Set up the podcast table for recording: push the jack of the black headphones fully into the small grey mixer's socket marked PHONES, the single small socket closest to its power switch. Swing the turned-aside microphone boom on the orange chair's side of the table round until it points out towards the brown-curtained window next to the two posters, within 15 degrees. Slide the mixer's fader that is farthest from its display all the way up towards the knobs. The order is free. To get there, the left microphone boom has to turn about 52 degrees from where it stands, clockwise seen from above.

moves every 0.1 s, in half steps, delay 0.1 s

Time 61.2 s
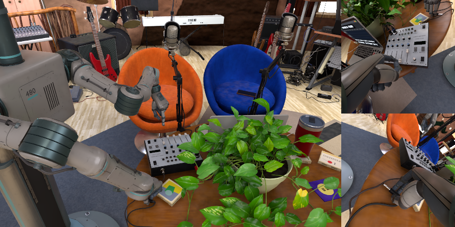C532 R480693404503600499522500598010t515531622i524557622m506556623r492531579l482532570e438577346 L486665507474596509424473559000t532422595i529390616m506471574r492474569l481471564e465602438

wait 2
Ri500503501
Rt501506499i499503501m500498499r500500499
Rt501511497i499500500m500495498r500499497l501500497
Rt501514495i499497499m500494497r500499496l502499496
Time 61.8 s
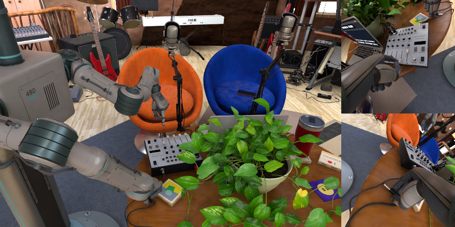C532 R480693404503600499522500598012t515532622i524562623m506556623r492531578l482532570e438577346 L486665507474596509424473559000t532422595i529390616m506471574r492474569l481471564e465602438

Rt501512496r500499496
Ri500497500m499492497r500499496l502499496
R500504502500500500500r500499496l501499496
Rr500499496l501499496
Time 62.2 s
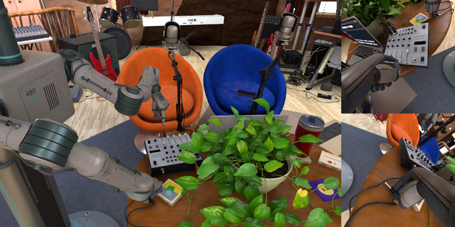C532 R480693404503600499522500598008t515535621i523560622m506556623r492530574l484531565e438577346 L486665507474596509424473559000t532422595i529390616m506471574r492474569l481471564e465602438

Rt500511497r500499496l501499496
R500502500r500499496
R500498500r500499496l500500498
R500486500r500499496
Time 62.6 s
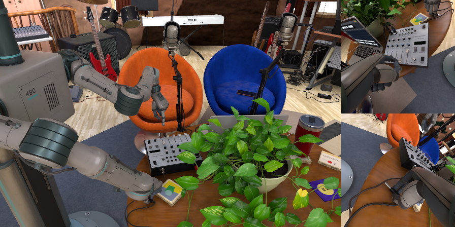C532 R480693404503600499522500598008t515535622i523559622m506556623r492528570l484530560e438577346 L486665507474596509424473559000t532422595i529390616m506471574r492474569l481471564e465602438

R500474502500500498500
R501460508501498494500r500500497l500501499
R503452514499496488500
R508448523498496480500
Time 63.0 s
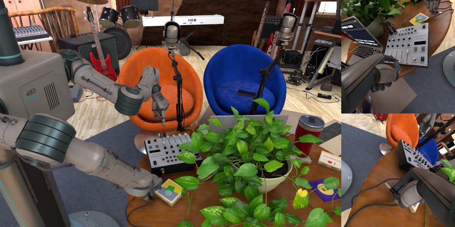C532 R480687405506600499521499598008t515535622i523559622m506556623r492528567l483530558e437570344 L486665507474596509424473559000t532422595i529390616m506471574r492474569l481471564e465602438

R509448533499494472500r500500497l500501499
R510452539499492468500
R512452541497492464500
R512456539497492464500
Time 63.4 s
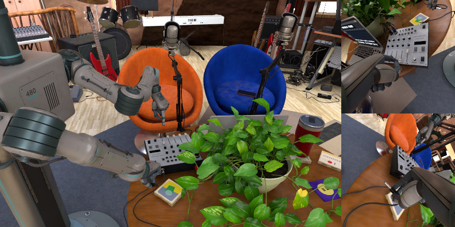C532 R483675413528596499516497599008t515535622i523559622m506556623r492528565l483531557e435567340 L486665507474596509424473559000t532422595i529390616m506471574r492474569l481471564e465602438

R510456541497492464500
R510462541499492464500m500492496r500501498e494524481
R512468543499492464500e497538486
R512480541497492464500
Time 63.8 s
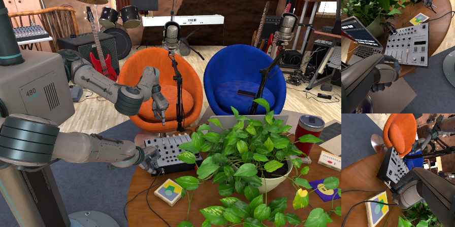C532 R487666422553585500508494600008t516535622i523559622m506556623r492528564l483531556e433571336 L486665507474596509424473559000t532422595i529390616m506471574r492474569l481471564e465602438

R512490539497492464500
R510498541497492464500
R512502539497492464500
R512504541498492462500
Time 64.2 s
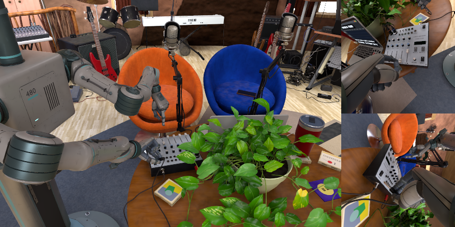C532 R490663431574567503501495600008t516535622i523559622m507556623r492529564l483531556e435582338 L486665507474596509424473559000t532422595i529390616m506471574r492474569l481471564e465602438

R512504539497492464500e499566512
R512504541497490464500e498566518
R512504539497492464500
R513502537499492466500
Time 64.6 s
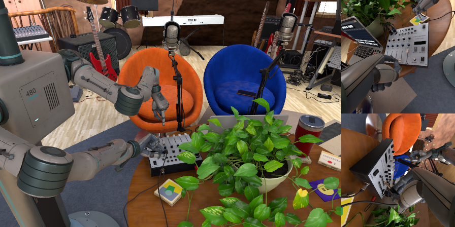C532 R494663440590544507493498600008t516535622i523559622m507556623r492529564l483531556e435595342 L486665507474596509424473559000t532422595i529390616m506471574r492474569l481471564e465602438

R511504533499492470500
R508504523498496480500
R505500515499498488500t498511496
R501500506501498494500
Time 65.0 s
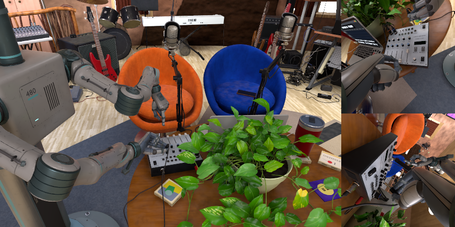C532 R496662447596526510489500599008t516535622i523559622m507556623r492529564l483531556e435601347 L486665507474596509424473559000t532422595i529390616m506471574r492474569l481471564e465602438

hold
hold
hold
hold
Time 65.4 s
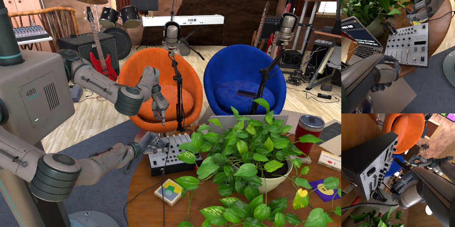C532 R496662447596524511489500599008t515535622i523559622m507556623r492529564l483531556e435602347 L486665507474596509424473559000t532422595i529390616m506471574r492474569l481471564e465602438

hold
hold
hold
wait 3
Le510476503
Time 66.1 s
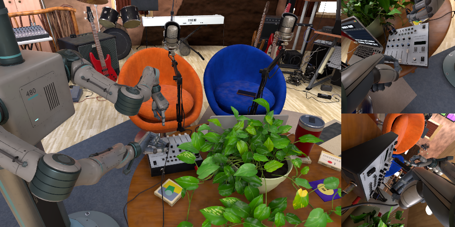C532 R496662447596525511489500599008t515535622i523559622m507556623r492529564l483531556e435602347 L486665507474596509424473559000t532422595i529390616m506471574r492474569l481471564e465602438

L500500502e523438508
Le527420513
L498500500500500502500e524414518
Le520412522
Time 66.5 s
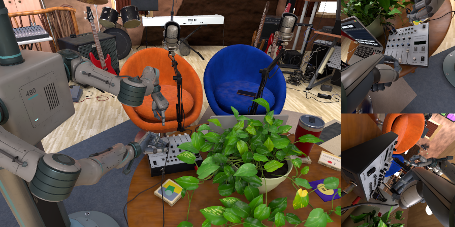C532 R496662447596525511489500599008t515535622i523559622m507556623r492529564l483531556e435602346 L486665507474596509424473559000t532422595i529390616m506471574r492474569l481471564e470587441

Le515412530
L500500500e511416535
Le506420541
L498500500e501420548
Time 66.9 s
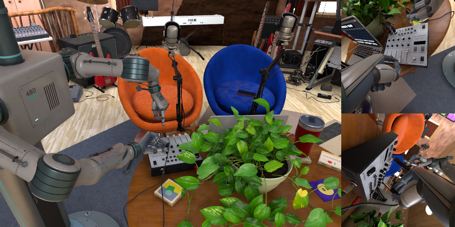C532 R496662447596525511489500599008t515535622i523559622m507556623r492529564l483531556e435602346 L486665507473596509424473559000t532422595i529390616m506471574r492474569l481471564e473569449

Le497422556
Le492428560
L500500500e488432565
Le481436569
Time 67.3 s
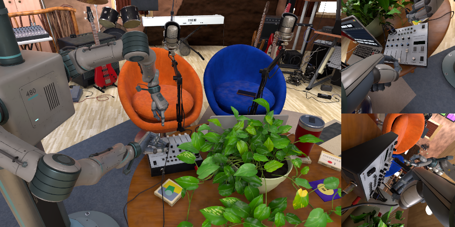C532 R496662447596525511489500599008t515535622i523559622m507556623r492529564l483531556e435602347 L486665507473596509424473559000t532422595i529390616m506471574r492474569l481471564e471552462

L500500500e477444572
L498500500e473452572
L498500498e469456577
R498502502498500496500 L501500494498502500500e475468556
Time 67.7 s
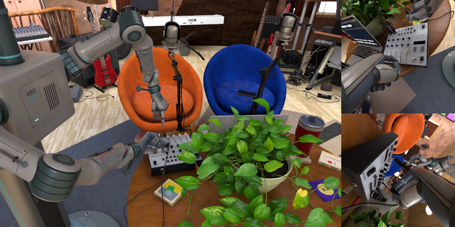C532 R496662447596525511489500599008t515535622i523559622m507556623r492529564l483531556e435602346 L486665507473596510424473558000t532422595i529390616m506471574r492474569l481471564e465541478

R496508502495500489500 L501496486e486484519
R492516503492498483500 L501494472e493486487
R487520505488498475500 L500490454e493482469
R485522505490498475500 L499486444e490480461
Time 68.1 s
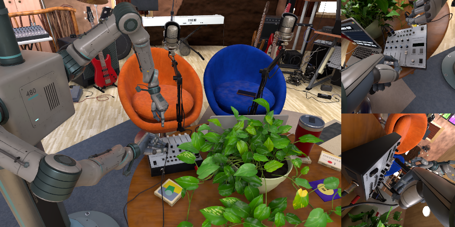C532 R495664448598516511488505599008t515535622i523559622m507556623r492529564l483531556e434606349 L486664502474596509424473559000t532422595i529390616m506471574r492474569l481471564e463537478

R487520505494498483500 L498484438e486478456
R494518501495498491500t500510497 L500486436e486478456
R498516500 L500486436e484480456
R500514500 L500486438e482480456
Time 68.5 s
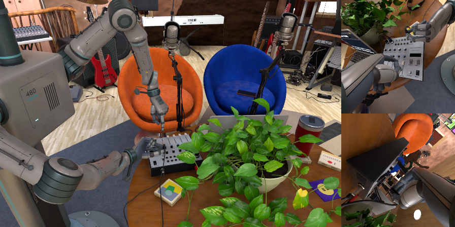C532 R493668448599505512488512599008t515535622i523559622m507556623r492529564l483531556e433609351 L486661488474596509424473559000t532422595i529390616m506471574r492474569l481471564e460532468

R500512500 L500484436e480482458
R500510500 L500484436e480482456
R500510500500500500500 L500486436e478484456
R500510500 L500486436500500500500e476486456
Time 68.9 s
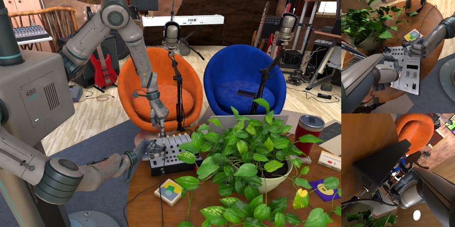C532 R493670448599504512488512599008t514534622i523559622m507556623r492529564l483531556e433611352 L486657474474596509424473559000t532422595i529390616m506471574r492474569l481471564e455529458

L500488438e474488457
L501490444e477492464
L500498456e488496483
Rt502512496i500499500 L501504470e498496500
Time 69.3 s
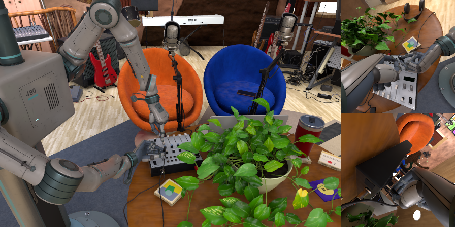C532 R493671448599504512488512599008t514534622i523559622m507555623r492529564l483531556e433611352 L486655461474596510424473559000t532422595i529390616m506471574r492474569l481471564e451527451

L501508486e505502507
L500508496
hold
hold
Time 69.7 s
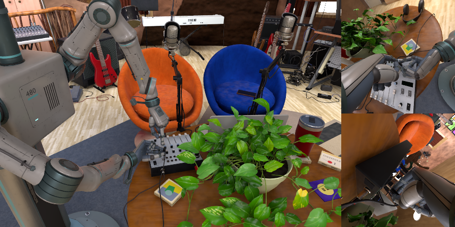C532 R493671448599504512488512599008t514534622i524559622m507555623r492529564l483531556e432611352 L486656458473596509424473559000t532422595i529390616m506471574r492474569l481471564e451527452

hold
L506506501
R500500500 L510512501
L510516501
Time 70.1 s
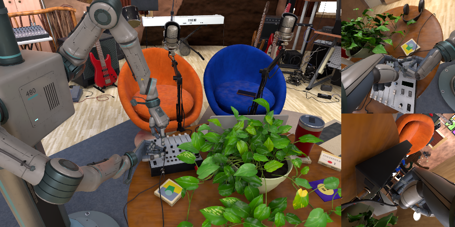C532 R493671448599504512488512599008t514534622i524559622m507556623r492529564l483531556e433611352 L487658458473596509424473559000t532422595i529390616m506471574r492474569l481471564e453528452

L508516501
R500502500t503512496 L502516502
R498504500t502513495i499496499m499490496 L498518502
R500506500t500509497i499497499m499493498l501500501 L496518500i500501500
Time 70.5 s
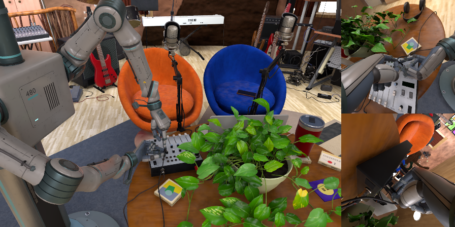C532 R493671448599504512488512599001t516539621i523558622m506551621r492529564l483531556e432611352 L488661458474596509424474559000t532422595i529388615m506471574r492474569l481471564e456531453

R502510500t499504499i500499500m499497500r499501501l501500503 L494520499
R502510502t500504499m500500501r499501502l501500504 L494520501i501505502
R502510502r499501503l501500505 L494518501i501507503
L494516501i501508504
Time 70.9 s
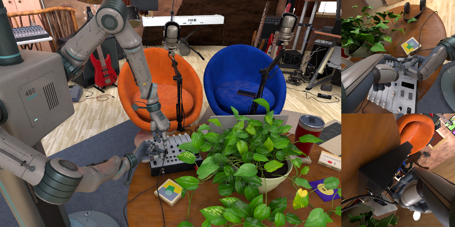C532 R493673448599504512488512599000t514539621i523557622m506549621r492529567l483531559e432612353 L488662458476597507423476559000t532422595i529384613m506471574r492474569l481471564e457532454

R504506500r500500501 Li500509504
Rl500500502 Li500511504
Li500512505
Li500512505
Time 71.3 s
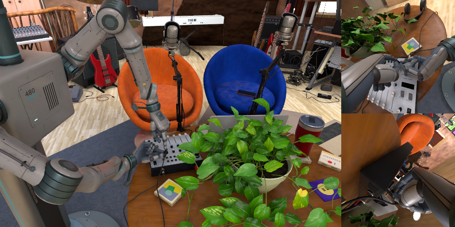C532 R493673448599504512488512599000t514539621i523557622m506549621r492529569l483531561e432612353 L488663458477597507423477559000t532422595i529385613m506471574r492474569l481471564e457532454

Li500513505
R502502500 L502502500500500500500i500513505
Li500514505
Li500511504
